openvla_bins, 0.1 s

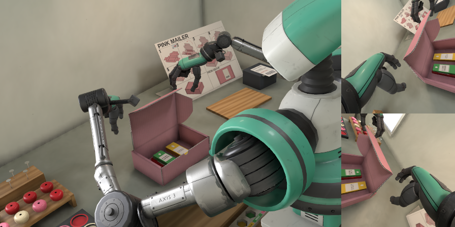R 49 -97 1347, -16 85 50, -99 -15 -8, 51, tips 15 14 125, 24 80 125, 6 80 125, -10 40 66, -21 39 60. L -170 30 1173, 8 71 70, -1 70 -71, 51, tips 15 -14 124, 24 -80 125, 7 -80 125, -10 -41 66, -21 -39 60. Base. Camera 808, -9 -86 -50

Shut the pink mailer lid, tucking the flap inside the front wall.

128 128 128 127 129 127 134 128 128 128 128 128 128 128 128 128 128 128 128 128 128 128 128 128 128 128 128 128 135 128 128 128 128 128 128 128 128 128 128 128 128 128 128 128 128 128 128
